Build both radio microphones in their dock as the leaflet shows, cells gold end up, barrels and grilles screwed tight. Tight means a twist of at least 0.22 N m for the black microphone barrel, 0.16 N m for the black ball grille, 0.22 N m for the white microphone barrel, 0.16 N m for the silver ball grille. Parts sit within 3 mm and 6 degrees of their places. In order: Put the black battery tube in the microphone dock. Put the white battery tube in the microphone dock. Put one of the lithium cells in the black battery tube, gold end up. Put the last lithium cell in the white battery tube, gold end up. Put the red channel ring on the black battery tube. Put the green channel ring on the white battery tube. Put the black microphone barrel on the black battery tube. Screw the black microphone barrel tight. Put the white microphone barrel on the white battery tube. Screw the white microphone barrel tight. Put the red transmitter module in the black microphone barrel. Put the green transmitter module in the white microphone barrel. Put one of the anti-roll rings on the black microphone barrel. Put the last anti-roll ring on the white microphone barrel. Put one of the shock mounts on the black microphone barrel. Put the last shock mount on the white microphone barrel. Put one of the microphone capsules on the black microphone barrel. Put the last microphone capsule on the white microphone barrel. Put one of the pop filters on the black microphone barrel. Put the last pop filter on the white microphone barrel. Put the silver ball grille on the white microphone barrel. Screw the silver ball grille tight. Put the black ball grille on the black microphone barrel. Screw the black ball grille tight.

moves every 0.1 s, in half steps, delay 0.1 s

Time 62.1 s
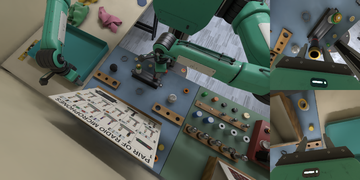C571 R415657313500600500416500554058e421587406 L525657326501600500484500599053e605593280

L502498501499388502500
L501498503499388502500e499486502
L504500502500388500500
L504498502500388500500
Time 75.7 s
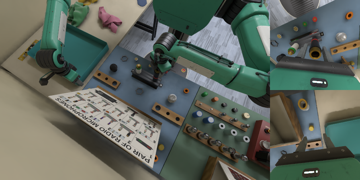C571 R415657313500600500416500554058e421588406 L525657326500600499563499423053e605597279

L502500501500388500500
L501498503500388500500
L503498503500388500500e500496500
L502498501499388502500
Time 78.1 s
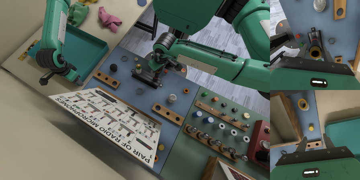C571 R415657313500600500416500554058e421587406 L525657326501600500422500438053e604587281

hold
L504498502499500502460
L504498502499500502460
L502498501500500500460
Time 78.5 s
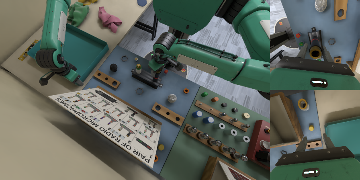C571 R415657313500600500416500554058e421587406 L525657326500600499422500438039e605587281

L502500501500500500490
L502500501500500500490
L502500501500500500490
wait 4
L502500501500546500500e501504498
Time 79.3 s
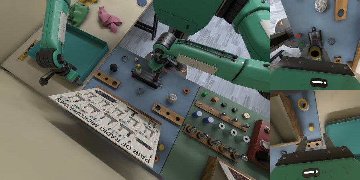C571 R415657313500600500416500554058e421587406 L525657326501600500422500438039e605587281

L502500501500592500500
L502500501500610500500
L502500501500610500500e501512498
L502500501500610500500
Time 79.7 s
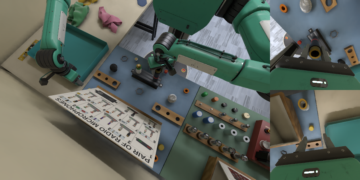C571 R415657313500600500416500554058e421587406 L525657326500600499400500497039e605589280

L501500503500610500500
L501500503501612498500e502512496
L501498503501612498500
L502498501503610499500
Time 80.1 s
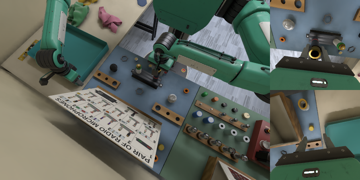C571 R415657313500600500416500554058e421587406 L525657326500600499430501572039e605591280

L502498501503610499500e503508499
L501498503500610500500
L501498503500606500500
L501498503500580500500
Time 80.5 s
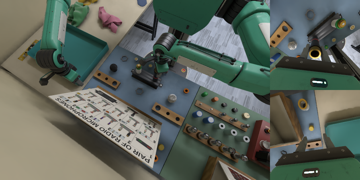C571 R415657313500600500416500554058e421587406 L525657326500600499504501600039e605593280

L501500503500548500500
L502500501500522500500
hold
L504500502500502500500
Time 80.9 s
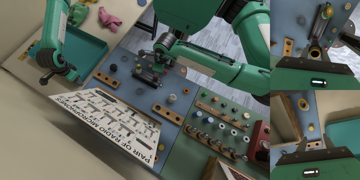C571 R415657313500600500416500554058e421587406 L525657326500600500534500594038e605594280

hold
L501500503500506500500
L501500503500528500500e497496501
L501500503500546500500
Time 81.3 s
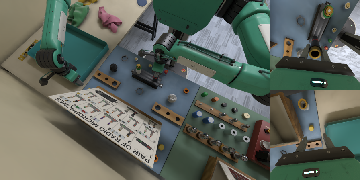C571 R415657313500600500416500554058e421588406 L525657326500600500541500591038e605594280

L503500503500536500500
hold
hold
L504500502500504500517
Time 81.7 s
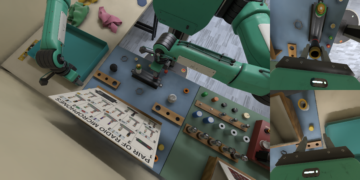C571 R415657313500600500416500554058e421588406 L525657326500600500554500584038e605594280

hold
hold
hold
hold
hold
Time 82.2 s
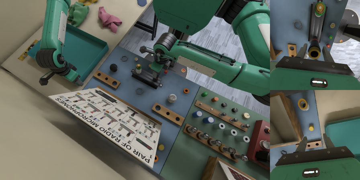C571 R415657313500600500416500554058e421588406 L525657326500600500556500583055e605594280

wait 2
L502496501
L502482501
L502464501
L504444502500498500500
L510436502500496500500
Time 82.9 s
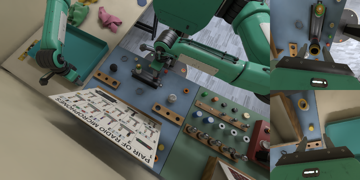C571 R415657313500600500416500554058e421588406 L525650326500600500555500583055e606590280

L536454502500484500500
L563480500500472500485
L583500498500466500500
L590512499500464500500e587502500
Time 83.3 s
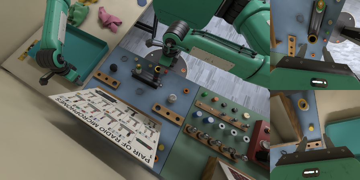C571 R415657313500600500416500554058e421588406 L539645326500600500536500593040e617588280

L588524498500464500500
L581532499500464500500
L561540500501468498500
L539542499501476498500
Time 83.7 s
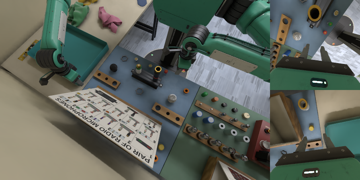C571 R416657313500600500416500554058e421587406 L553651325500600500514500599040e634591281

L520534500500484500500
L510524502500488500500
L504514502
L502506501500496500500
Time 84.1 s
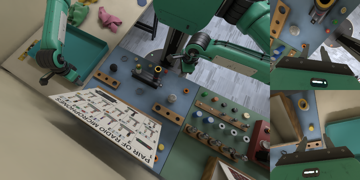C571 R416657313500600500416500554058e421587406 L556657325500600500505500600040e637595281

L501502503
hold
hold
hold
R505498504 L503498503 B501500500
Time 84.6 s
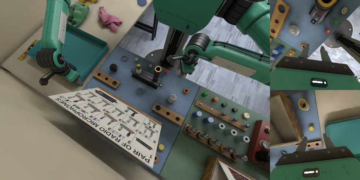C571 R416657313500600500416500554058e421587406 L556658325500600500504500600040e637595281

R508498508 L508498508 B503499500
R513498510 L513498510 B507498500
R516500513 L516500513 B510497500
R517500516 L517500516 B512496499
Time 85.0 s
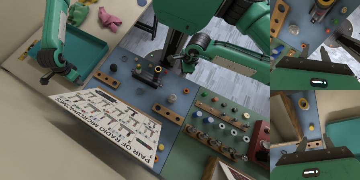C571 R416657313500600500416500554058e418587406 L556658325500600500504500600040e637595280

R519500517 L519500517 B512496499
R519498517 L518498519 B511497500
R516498513 L515498515 B508498500
R511496509 L511498509 B505498500
